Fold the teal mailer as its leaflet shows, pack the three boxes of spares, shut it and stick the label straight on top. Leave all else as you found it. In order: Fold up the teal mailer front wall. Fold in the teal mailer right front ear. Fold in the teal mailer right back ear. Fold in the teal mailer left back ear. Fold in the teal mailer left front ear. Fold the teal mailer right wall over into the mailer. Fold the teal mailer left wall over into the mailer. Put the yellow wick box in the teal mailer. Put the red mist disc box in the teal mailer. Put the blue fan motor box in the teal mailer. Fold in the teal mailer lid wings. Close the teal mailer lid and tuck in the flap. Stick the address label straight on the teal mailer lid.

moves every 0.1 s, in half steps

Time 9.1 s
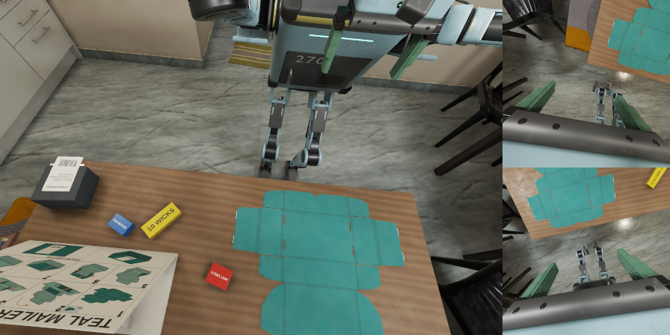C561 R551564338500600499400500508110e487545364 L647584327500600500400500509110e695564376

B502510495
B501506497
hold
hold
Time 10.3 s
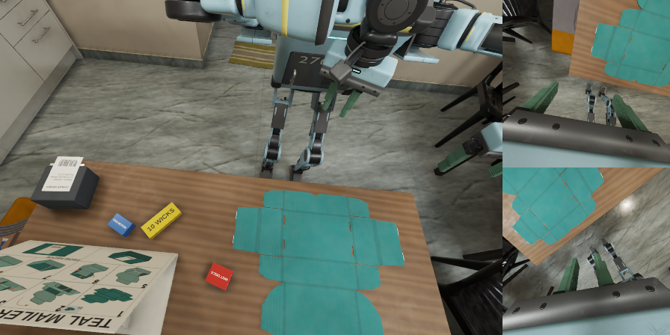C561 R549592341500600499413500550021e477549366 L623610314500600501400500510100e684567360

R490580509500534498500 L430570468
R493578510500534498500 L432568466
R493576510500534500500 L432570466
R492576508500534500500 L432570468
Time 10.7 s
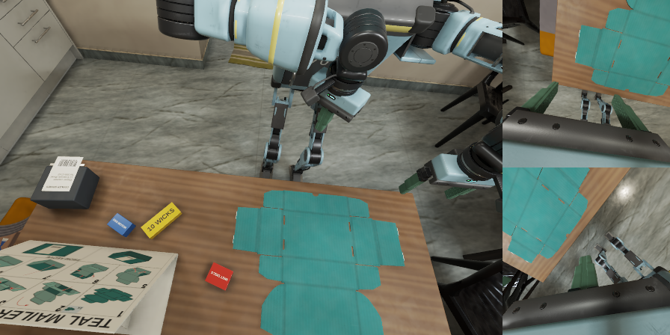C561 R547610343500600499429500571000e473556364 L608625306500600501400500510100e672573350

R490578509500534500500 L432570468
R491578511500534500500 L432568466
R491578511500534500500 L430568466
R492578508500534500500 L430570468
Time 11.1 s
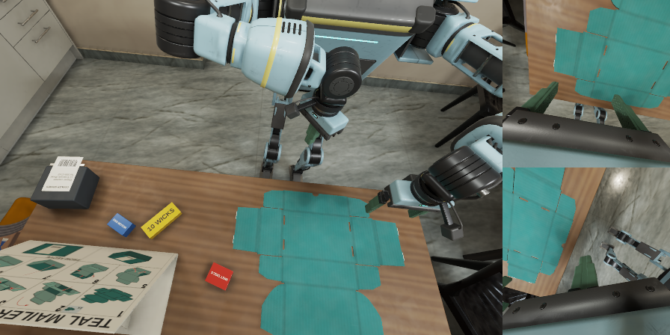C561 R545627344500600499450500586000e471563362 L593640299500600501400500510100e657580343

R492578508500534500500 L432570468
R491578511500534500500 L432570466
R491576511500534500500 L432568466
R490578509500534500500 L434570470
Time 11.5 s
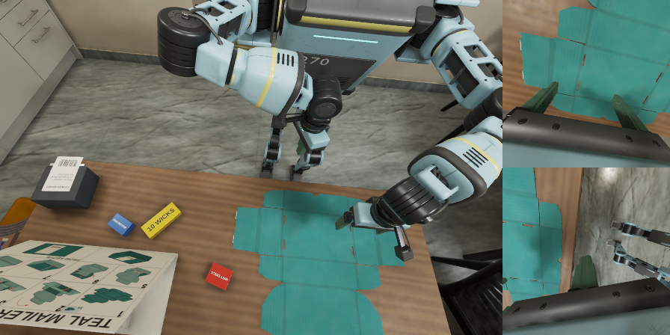C561 R544644346500600500474500597000e470571360 L578656292500600501400500510100e639590339

R492578508500534500500e502536492 L448578475e422542501
R494578506500534500500e504536492 L465584482e434544504
R498578504500534500500e506540492 L483572489
R500574502500532500500e508542492 L496554496
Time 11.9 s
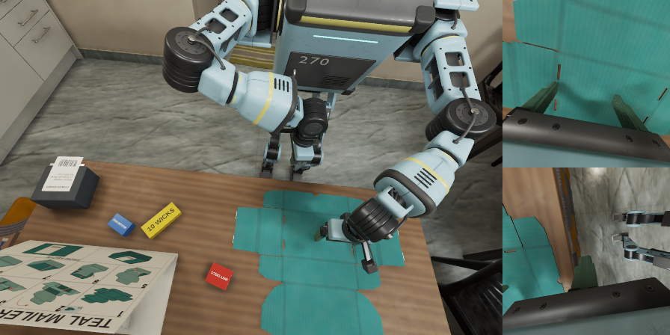C561 R542661348500600500499500600000e471580358 L570672288500600501400500510100e624599340

R500546500500520500500 L500528498
R500516500
hold
hold
hold
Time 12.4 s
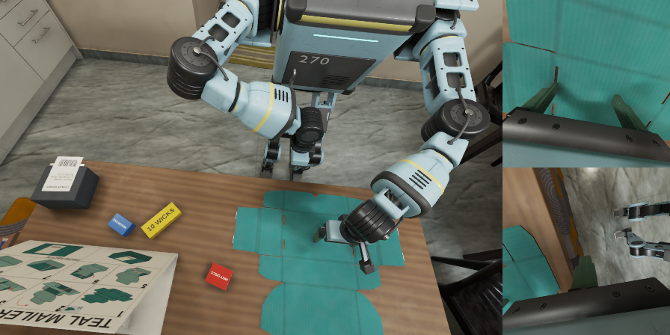C561 R542667348500600500508500600000e472583358 L569674288500600500400500510100e623600340

hold
R500500494
hold
R500500496
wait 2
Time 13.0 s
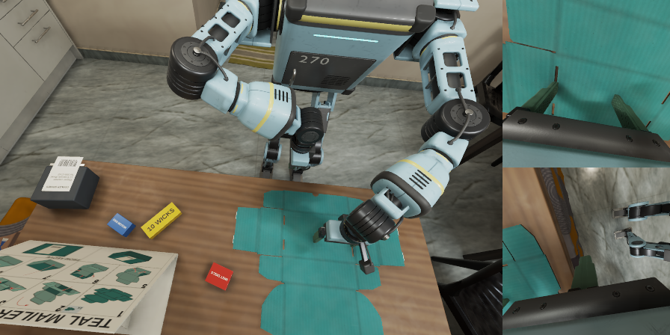C561 R542667348500600500508500600000e472583358 L569674288500600500400500510100e623600340

R500508498 L503518516
R502516498 L504518530
R502520498500502500500 L507518542
R502520500 L507518546
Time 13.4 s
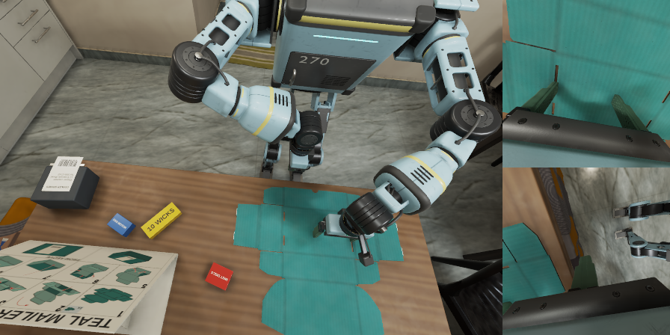C561 R543670347500600500509500600000e473585357 L570674293500600499400500510100e628599339

R502520500 L507518546
R502520500 L505516546
R502520498 L505516546
R502518498 L507516544
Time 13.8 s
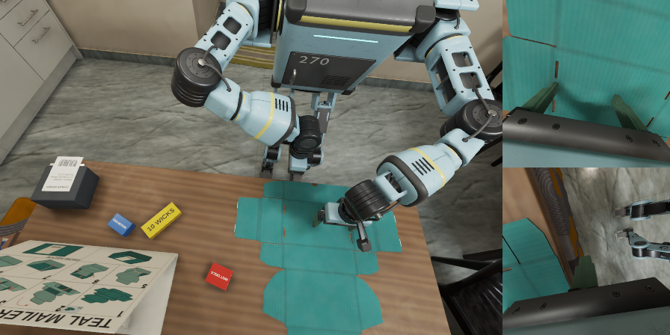C561 R543675347500600500509500600000e474588357 L571674301500600499400500510100e634599339

R500510500 L506516532
hold
hold
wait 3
R502500500
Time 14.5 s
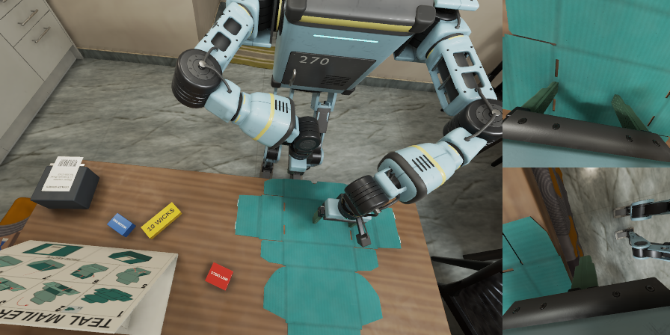C561 R543676347500600500509500600000e474589357 L571674303500600499400500510100e636599339

hold
hold
hold
R498502496 L503516520
R496502492500498500500 L504514530e512498499
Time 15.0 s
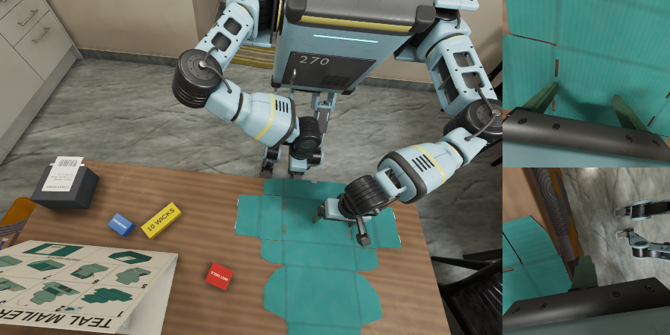C561 R543676347500600500509500600000e474589357 L571674303500600499400500510100e637598339

R495500490 L504516526
R495498490500498500500
R498500492
R500500496500498500500
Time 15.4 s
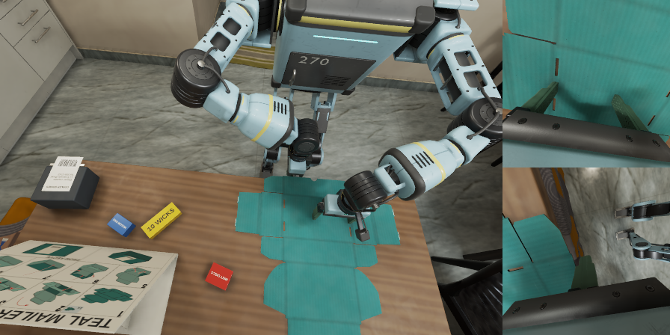C561 R542676345500600500508500600000e473589357 L571674306500600499400500510100e638597339

L504514508
hold
hold
R499504486484500501500
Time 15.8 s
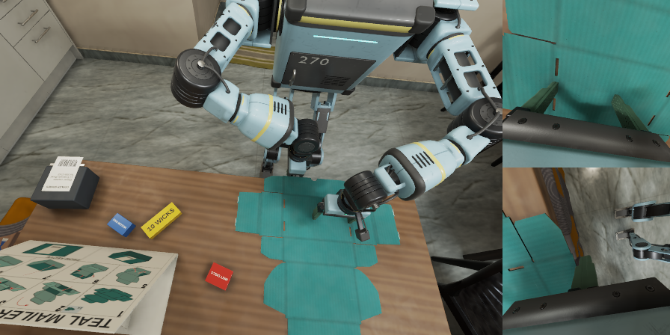C561 R542676345500600499507501600000e473589357 L571674306500600499400500510100e638597339

R499502476468500502500e506488498
R501488480464500502500e506480498
R501472484464500502500e502482500
R501462480466502502500e502478500
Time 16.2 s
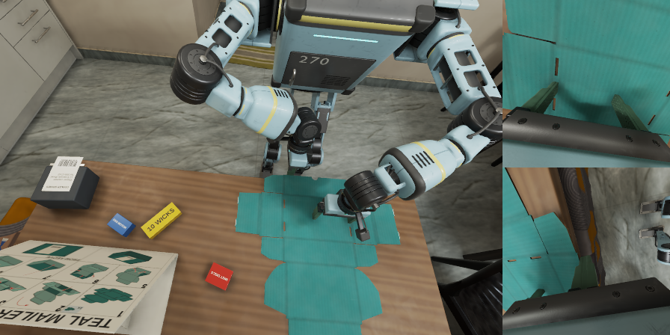C561 R542672342498596473507527596000e474586357 L571674306500600499400500510100e638597339

R501458476470502500500e502474500
R500456468482500495500 L502514508502500500500
R500458462493500488500
R499464456505500484500
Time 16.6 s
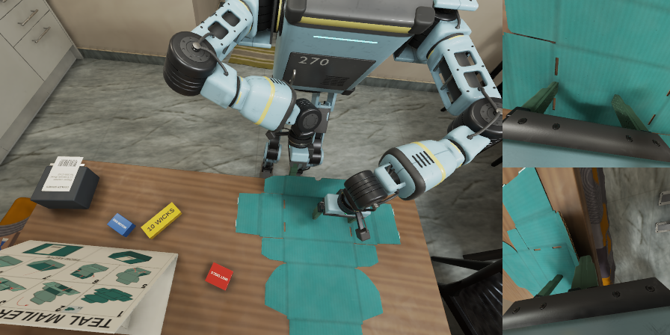C561 R542664336503593464509536593000e472581358 L571674306500600499400500509100e638597339

R497474456513500483500
R497484454515498483500
R497494456515498483500
R495500456513500489500
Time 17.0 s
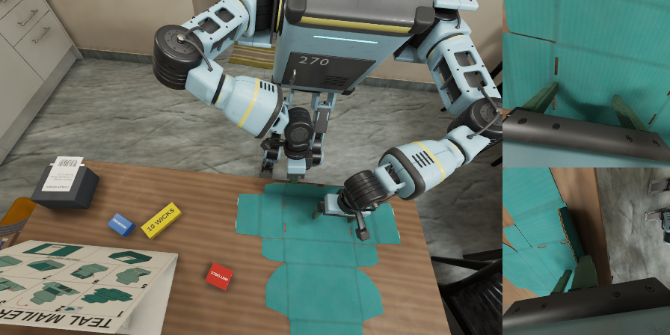C561 R541660328515596474511524596000e465580362 L571674306500600499400500509100e638597339

R495504458510500495500
R496512460506500500500e512504493
R496518462e515506491
R496524466
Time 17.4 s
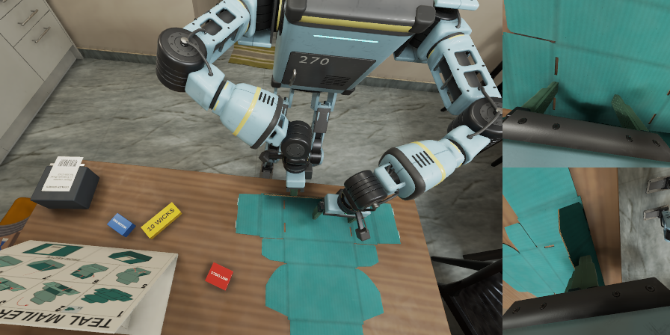C561 R541662320515596478511521597000e467580361 L571674306500600499400500509100e638597339

R494528472
R495520482
R496506492
R496470498498500504500
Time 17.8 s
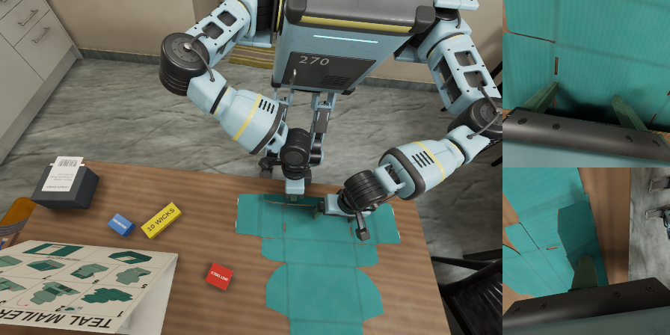C561 R541664318515596478511521597000e468582360 L571674306500600499400500509100e638597339

R490436505494502508518
R475438526493502510500
R459462551493500510500e464460528
R448484567495500510500e458472533
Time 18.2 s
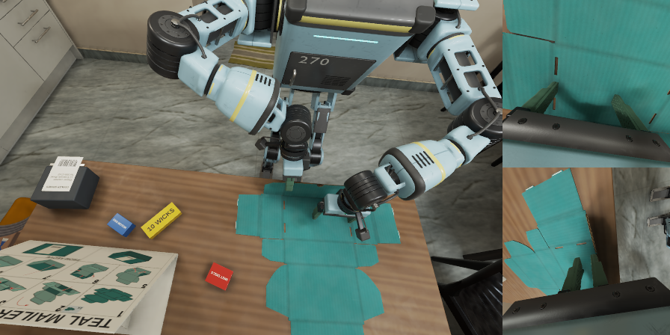C561 R534652325508596472509527596018e463574364 L571674306500600499400500509100e638597339

R444494573495502510500e454482535
R446504571495502510500e456492533
R450510567495500510500e462500530
R467536546495500510500e483518511 Le504506502
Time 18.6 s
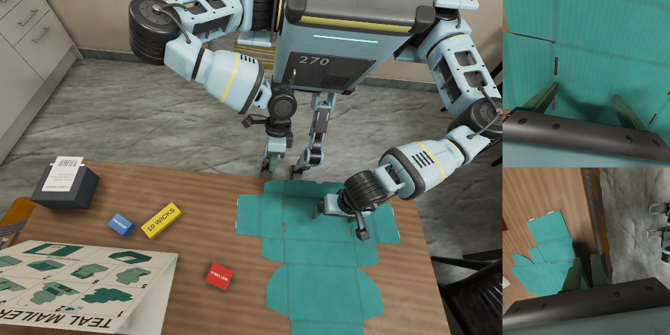C561 R523654340501595467508532594018e454572371 L571674306500600499400500509100e638597339

R483564523496500508500e507534488
R494564506498500504500
R498548500
R500526500
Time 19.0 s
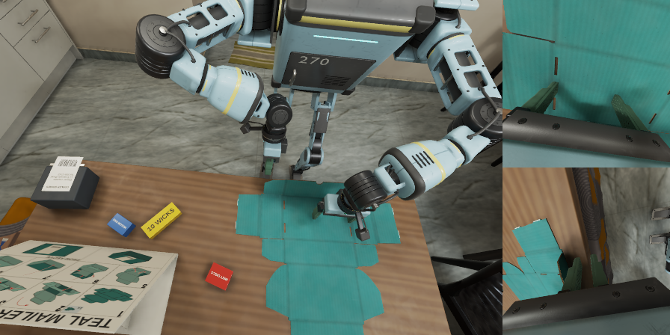C561 R522666342498594466507534594018e455579369 L571674306500600499400500509100e638597339

hold
R502500498500500502500
R500500498
R500500500500500500500
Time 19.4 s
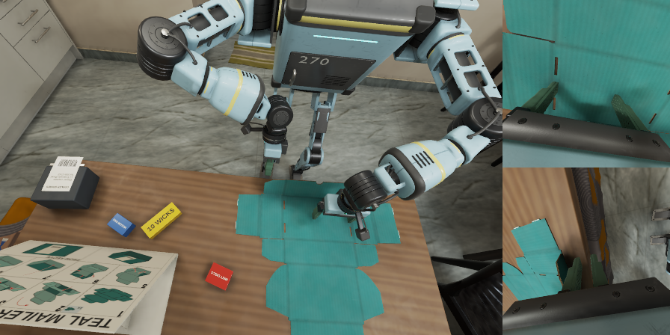C561 R522666342497594466507534594018e455580368 L571674306500600499400500509100e638597339

R498502494
R494506462496498500500
R490508430494494500519
R494502440
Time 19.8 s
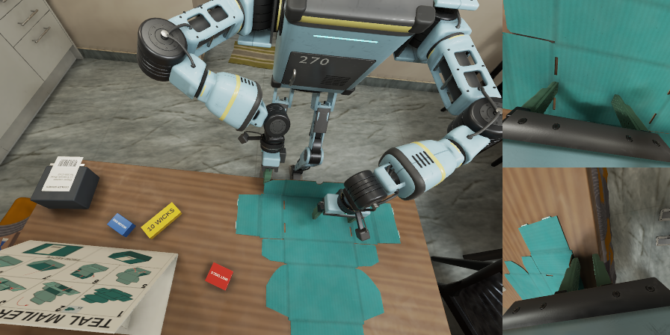C561 R520667332498593463504537593032e455580368 L571674306500600499400500509100e638597339

R504494466498498498527e506488496
R515490477498498492500
R519490479497496488510
R527492482499494486500
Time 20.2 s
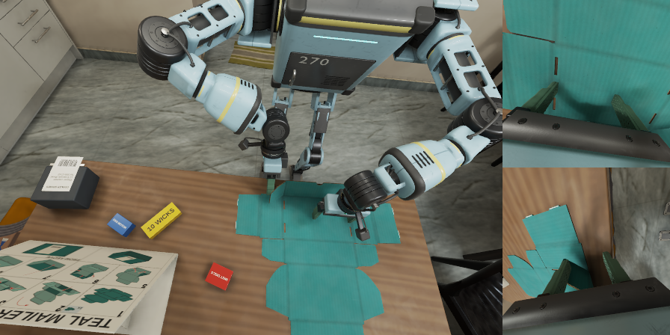C561 R523666328503593463505537593060e456579368 L571674306500600499400500509100e638597339

R533494484499494486503
R539496488499494486500
R540498492499494486495
R538500496499494486500
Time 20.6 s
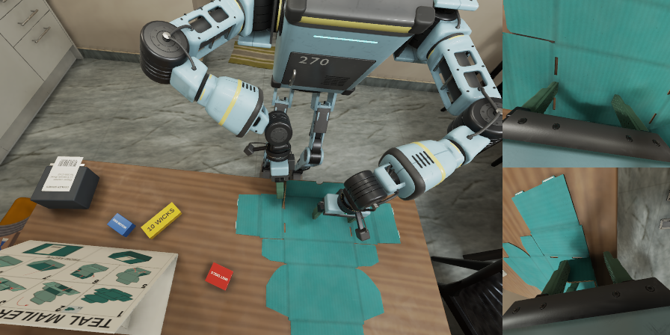C561 R531664325516591462505537593058e456581367 L571674306500600499400500509100e638597339

R536500496501494488475
R533498490510496491500e519494487
R529498484520500497483e535484478
R521500485524500499500
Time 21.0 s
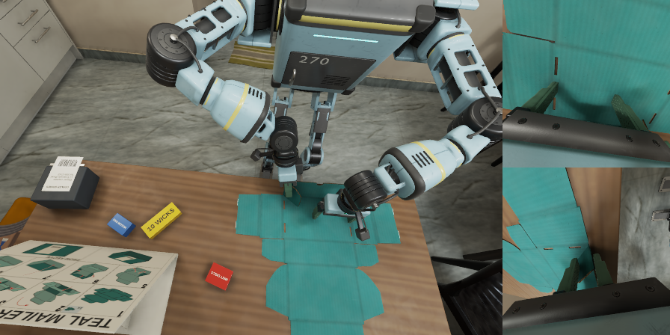C561 R538664323521594472505528596028e461580364 L571674306500600499400500509100e638597339

R513502491524500499490
R510500493522500499500
R512500493520500499491
R512500497522500499491
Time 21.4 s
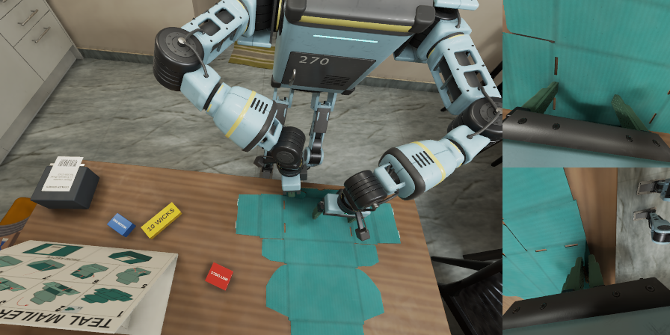C561 R540664323521597488505512599010e465581362 L571674306500600499400500509100e638597339

R510500501522500499495
R508500502512500497495
L502514504
hold
hold
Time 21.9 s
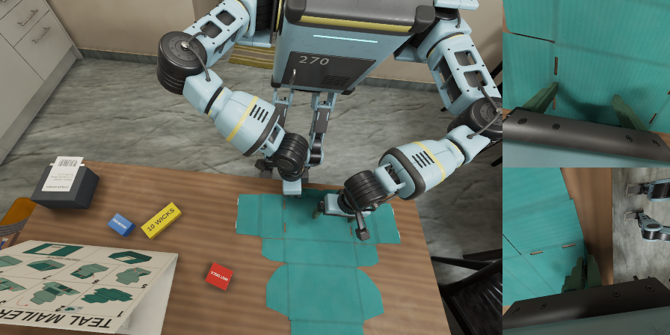C561 R541664323522597495505504600006e467582361 L571674306500600500400500510100e638597339

R500500494496498498522
R493498488492498498540
R482496495490500501537
R474490508488500501539
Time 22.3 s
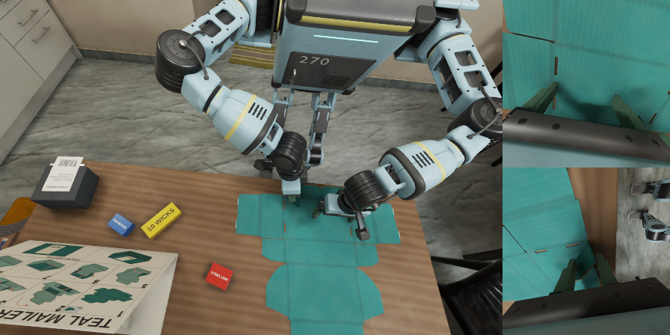C561 R539663322522597491505509600043e465581362 L571674306500600500400500510100e638597339

R473476510e469474522
R478460505498498500500
R488452501500486502500
R494454498500470506460
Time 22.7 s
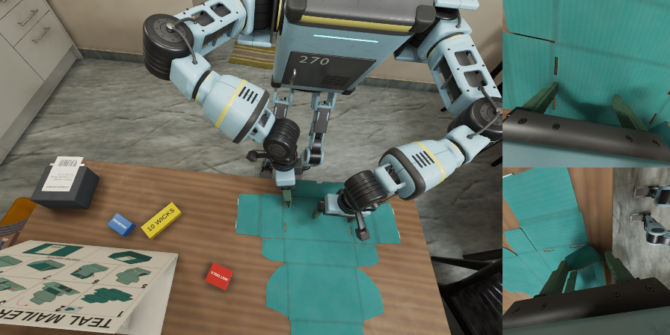C561 R534656324522597488500512599068e460576366 L571674306500600500400500510100e638597339

R489466489498464506460
R483480479498464506460
R474494468498464506460
R470504462498462506467
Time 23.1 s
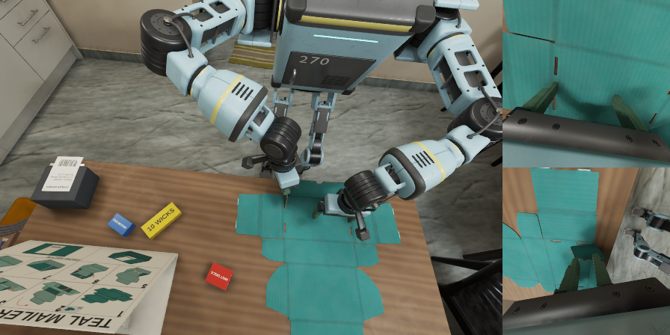C561 R531650319520598492473513595018e460575366 L571674306500600500400500510100e638597339

R468506460498462506500
R468506462498464508500
R468506462498464508500
R468508460498462506500
